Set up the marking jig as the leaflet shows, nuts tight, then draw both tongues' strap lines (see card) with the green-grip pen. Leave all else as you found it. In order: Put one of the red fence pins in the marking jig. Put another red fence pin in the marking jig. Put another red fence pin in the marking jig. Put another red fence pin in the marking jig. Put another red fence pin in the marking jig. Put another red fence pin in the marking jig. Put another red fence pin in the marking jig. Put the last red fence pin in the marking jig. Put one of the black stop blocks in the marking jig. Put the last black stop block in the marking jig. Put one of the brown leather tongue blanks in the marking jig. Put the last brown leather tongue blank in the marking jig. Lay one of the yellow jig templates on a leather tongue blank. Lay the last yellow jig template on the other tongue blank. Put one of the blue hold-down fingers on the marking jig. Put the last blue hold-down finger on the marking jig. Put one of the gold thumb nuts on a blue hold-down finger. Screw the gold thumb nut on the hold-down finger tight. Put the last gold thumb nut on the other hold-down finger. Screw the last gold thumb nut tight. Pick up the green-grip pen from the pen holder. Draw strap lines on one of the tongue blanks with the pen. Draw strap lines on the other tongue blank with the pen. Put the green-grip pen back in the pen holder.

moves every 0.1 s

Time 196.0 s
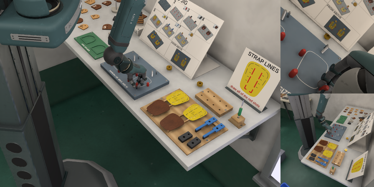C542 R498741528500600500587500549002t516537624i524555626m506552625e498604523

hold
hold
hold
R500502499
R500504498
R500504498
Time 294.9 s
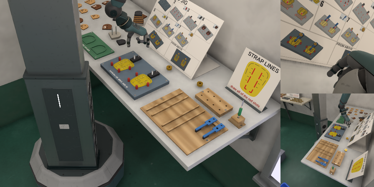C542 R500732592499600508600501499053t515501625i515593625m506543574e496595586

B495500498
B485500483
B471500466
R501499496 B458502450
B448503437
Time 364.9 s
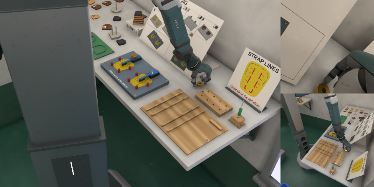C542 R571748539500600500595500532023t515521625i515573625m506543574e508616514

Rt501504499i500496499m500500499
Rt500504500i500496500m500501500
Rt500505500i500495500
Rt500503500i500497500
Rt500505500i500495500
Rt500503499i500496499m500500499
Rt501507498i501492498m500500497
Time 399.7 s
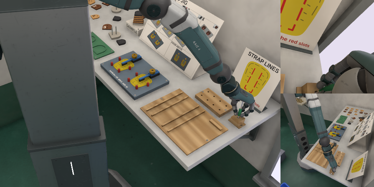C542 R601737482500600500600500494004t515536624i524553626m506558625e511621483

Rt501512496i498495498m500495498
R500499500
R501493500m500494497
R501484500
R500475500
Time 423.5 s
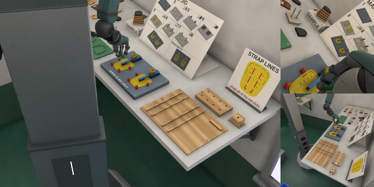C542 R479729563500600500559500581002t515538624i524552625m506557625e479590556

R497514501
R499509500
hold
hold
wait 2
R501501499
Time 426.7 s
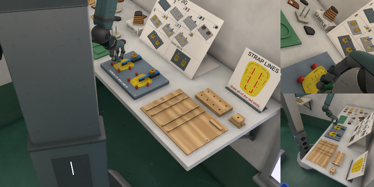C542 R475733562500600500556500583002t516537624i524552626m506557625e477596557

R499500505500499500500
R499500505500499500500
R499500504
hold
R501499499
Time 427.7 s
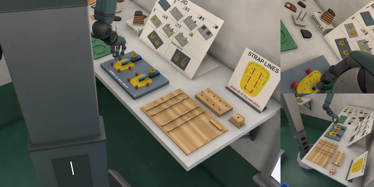C542 R476729563500600500557500582002t516538624i524552626m506557625e478590556

R526492499499506500500
R521496499500505500500
R511499500500503500500
hold
R501500499
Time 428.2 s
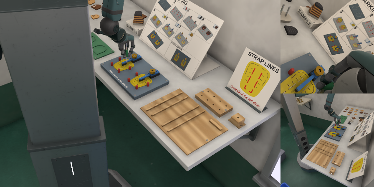C542 R486726563500600500563500577002t516538624i524552626m506557625e482587552

hold
hold
hold
R504500490500503500500
R509501479500506500500
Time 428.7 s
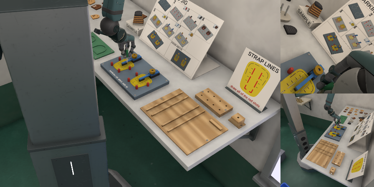C542 R487726561500600500565500576002t516538624i524552626m506557625e483587551

R514501467500510500500
R518502459500513500500
R520502454500515500500
R520502455500515500500t499508498i499498499
R516505463500513500500t499509497i499497499m500494498
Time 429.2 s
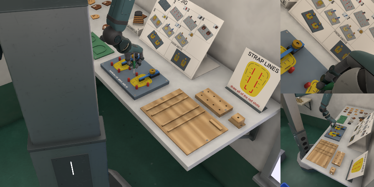C542 R496727541499600500581500559002t516538624i524552626m506557625e497590537

R512509473500509499500t499511496m500493497
R507512485t499509497i499498499m500494497
R503514494499501500500t499506498i499499499
R501510499
Rm499494498
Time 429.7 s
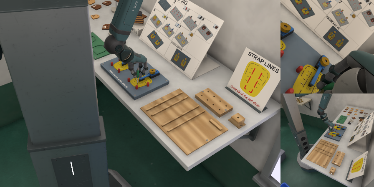C542 R499732534500600500585500552002t515538624i524553625m506557625e502596531

hold
hold
R501500499
R501500499500501500500
R501501500
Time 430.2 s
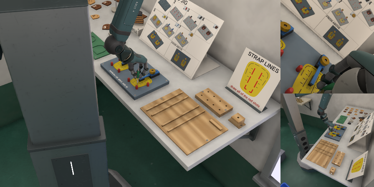C542 R499733534500600500586500552002t515538624i524553625m506557625e502596531

R500502500
R500502500
hold
hold
hold
R498500499
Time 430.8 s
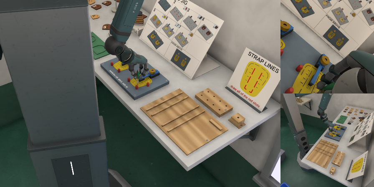C542 R499733534500600500586500551002t515538624i524553625m506557625e502597531

R496500498
R495500497
R495500497
R495500497
R495501497
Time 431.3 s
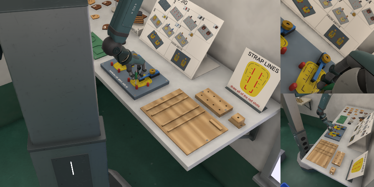C542 R497733532500600500586500552002t515538624i524553625m506557625e502598531

R497500497
R498500499
R499500501
R499500503500499500500
R498500505500498500500
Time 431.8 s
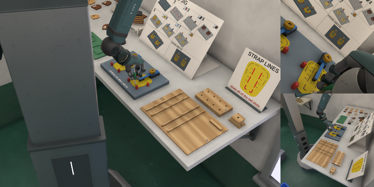C542 R496733532500600500585500552002t515538624i524553625m506557625e502599531

R498500505
R499500505500499500500t498507498
R499500505500499500500
R499500504500499500500
R499500502500499500500
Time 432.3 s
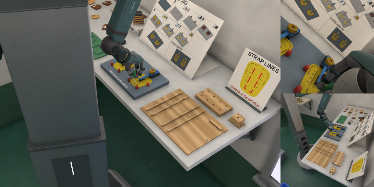C542 R495733535500600500584500554002t515538624i524553625m506557625e500598533

R501499499500500500500
R503498498500501500500
R507497499500502500500
R510498501
R512499502500501500500
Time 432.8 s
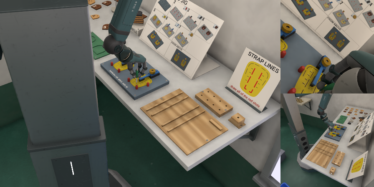C542 R499732534500600500585500553002t515538624i524553625m506557625e501597532

R511500502500501500500
R507500501
hold
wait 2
R500500500
R500501500
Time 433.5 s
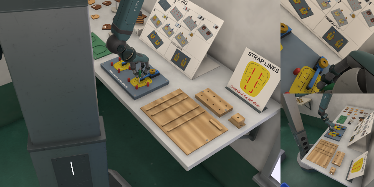C542 R501732535500600500585500552002t515538624i524553625m506557625e502596531

R500502500
R500503500
hold
hold
hold
R503500503
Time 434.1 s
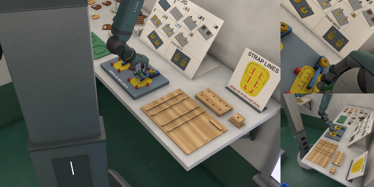C542 R501733535500600500585500552002t514538624i524552625m506557625e502596531

R506500505
R508500506
R508500505
R508500505
R508500505
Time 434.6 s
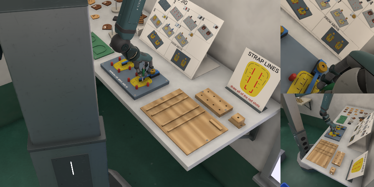C542 R505733538500600500585500552002t514538624i524552625m506557625e502595531

R505500504
R502500502
R499499499
R498498498
R500498500
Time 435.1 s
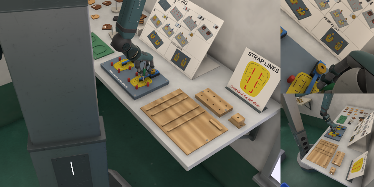C542 R506733538500600500585500552002t514538624i524552625m506557625e501594531

R503498502
R503499502
hold
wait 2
R501500500
hold
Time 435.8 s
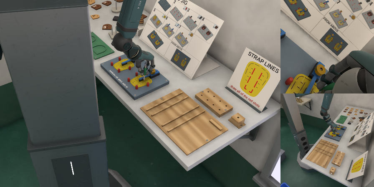C542 R507732539500600500585500552002t514538624i524552625m506557625e501594531

R501502500
R500503500
hold
Rt500507498m500493497
hold
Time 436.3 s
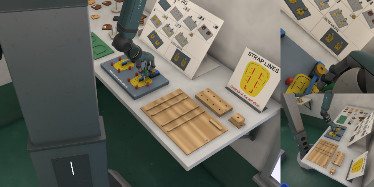C542 R507733539500600500585500552002t514538624i524552625m506557625e502594531

hold
R503500502
R506500505
R508500506
R508500506
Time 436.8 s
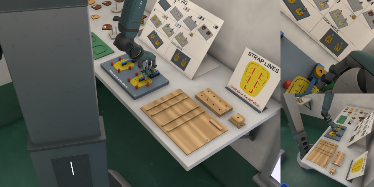C542 R509733541500600500585500552002t515538624i524552625m506557625e501594531

R508500505
R507500505
R505500504
hold
R499499499
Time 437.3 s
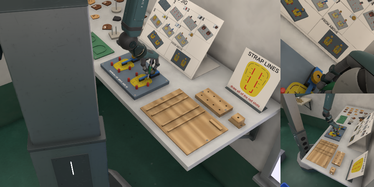C542 R512733543500600500585500552002t515538624i524552625m506557625e501593531

R497496498
R498488498
R495482499
R479485496500498500500
R464494493500496500500
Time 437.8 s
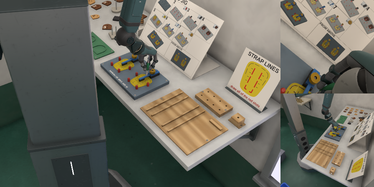C542 R508727541500600500585500553002t515538624i524552625m506557625e500588532

R464502493500496500500
R473507495500496500500t500509497i499497500m500493496
R486512498t500508497i499498499
R495515499t500507497i499498499m500494496
R499510500m500494497
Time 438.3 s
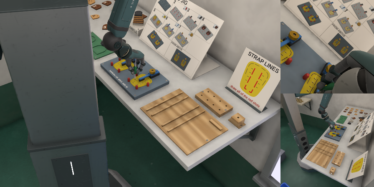C542 R496731539500600500582500557002t515538624i524552625m506557625e498595536

hold
hold
hold
R500501501
R499501502500499500500
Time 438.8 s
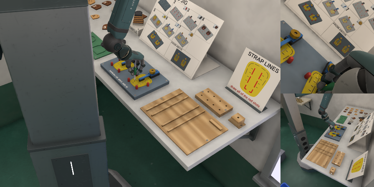C542 R496732539500600500582500557002t515538624i524552625m506557625e498596536

hold
hold
R500501500
R500502500
R500502500
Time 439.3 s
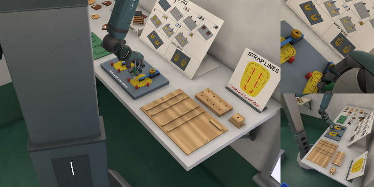C542 R496733539500600500581500558002t515538624i524552625m506557625e498597536

hold
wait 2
R498500499
R496501498
R495501497
R495500497
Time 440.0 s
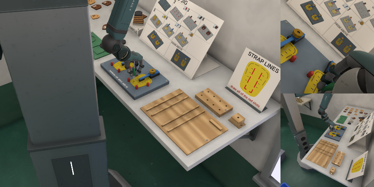C542 R494733539500600500581500558002t515538624i524552625m506557625e498598536

R495500497
R496500497
R497500497
R498500498
R500500498
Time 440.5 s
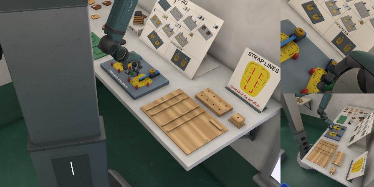C542 R493733537500600500581500558002t515537624i524552625m506557625e498599536

R503500498500501500500
R504500497500502500500
R504500497
R504500497500502500500
R504500498
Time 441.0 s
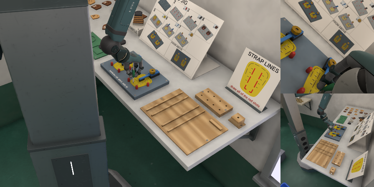C542 R494733536500600500583500556002t515537624i524552625m506557625e499599535

R503500498
hold
R500499501
R499497503500499500500
R501497507
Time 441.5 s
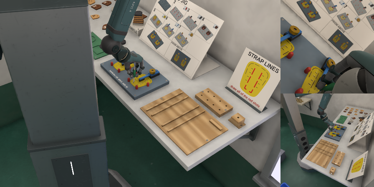C542 R495733536500600500583500556002t515538624i524552625m506557625e499598535

R505498510500498500500
R506499511
R506500509500499500500
R504500505500499500500
R501500502
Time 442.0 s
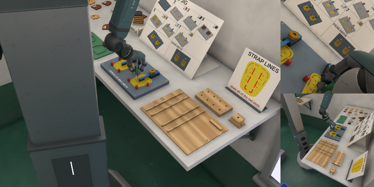C542 R497732540500600500582500558002t515538624i524552625m506557625e498596536

hold
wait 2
R501500499
R501502499
R500503499
hold
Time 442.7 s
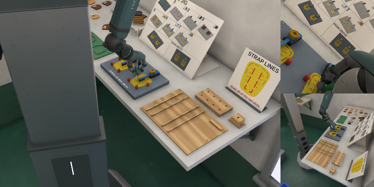C542 R498733540500600500581500558002t515538624i524552625m506557625e498596536

hold
hold
R504500502
R507500505
R508500506
R508500506
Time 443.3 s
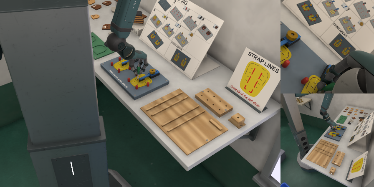C542 R500733542500600500581500558002t515538624i524552625m506557625e498596536

R508500505
R507500505
R505500503
hold
R499499499
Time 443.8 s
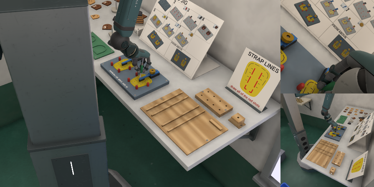C542 R503733544500600500581500558002t515538624i524552625m506557625e498595536

R498498498
R500497500
R503498502
R503499502
hold
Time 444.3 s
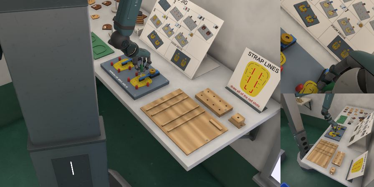C542 R503732544500600500581500558002t515538624i524552625m506557625e498594536

hold
R500500500
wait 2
R501501501500500501500
R501502501
R500502500500500500500
